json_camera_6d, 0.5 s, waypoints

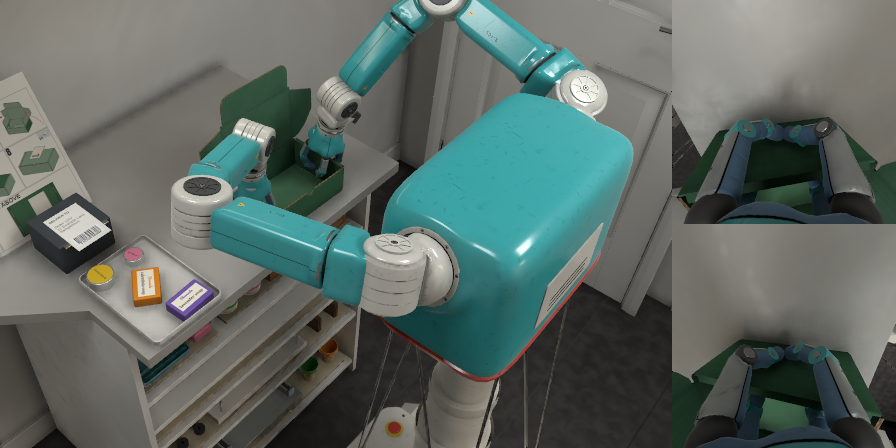R -38 -129 1746, -20 57 79, 4 82 -58, 10, tips 0 -9 121, 10 0 122, 0 14 122, -14 0 122. L -184 -22 1630, -13 63 76, -99 -8 -10, 13, tips 0 8 116, 8 0 116, 0 -19 118, -17 0 118. Base. Camera 1164, 3 -71 -70
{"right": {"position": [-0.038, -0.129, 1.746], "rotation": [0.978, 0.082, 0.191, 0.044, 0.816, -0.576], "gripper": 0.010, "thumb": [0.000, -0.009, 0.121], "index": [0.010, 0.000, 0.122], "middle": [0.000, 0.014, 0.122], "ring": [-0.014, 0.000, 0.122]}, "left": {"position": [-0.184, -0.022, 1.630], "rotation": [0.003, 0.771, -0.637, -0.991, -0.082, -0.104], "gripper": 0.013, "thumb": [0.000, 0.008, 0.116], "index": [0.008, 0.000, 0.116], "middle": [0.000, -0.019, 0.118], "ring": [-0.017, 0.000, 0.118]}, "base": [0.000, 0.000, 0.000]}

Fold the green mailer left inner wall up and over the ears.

{"right": {"position": [-0.039, -0.128, 1.744], "rotation": [0.979, 0.086, 0.187, 0.039, 0.816, -0.577], "gripper": 0.000, "thumb": [0.002, 0.014, 0.103], "index": [-0.025, 0.002, 0.090], "middle": [0.004, -0.025, 0.084], "ring": [0.020, 0.002, 0.093]}, "left": {"position": [-0.182, -0.026, 1.629], "rotation": [0.006, 0.774, -0.633, -0.991, -0.079, -0.105], "gripper": 0.027, "thumb": [0.000, 0.023, 0.122], "index": [0.021, 0.000, 0.122], "middle": [0.000, -0.024, 0.122], "ring": [-0.023, 0.000, 0.122]}, "base": [0.000, 0.000, 0.000]}
